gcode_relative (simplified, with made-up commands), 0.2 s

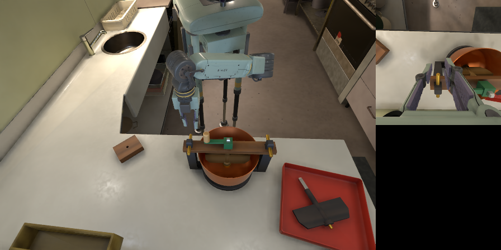R 634 -283 1109, 1 1 -100, 30 95 1, 28. Base. Camera 1110 -326 1672, -63 4 -77, 21 97 -12

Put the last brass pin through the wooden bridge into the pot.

G91 G1 X-31.1 Y10.0 Z8.5 A0.0 B0.0 C0.0 S60.3
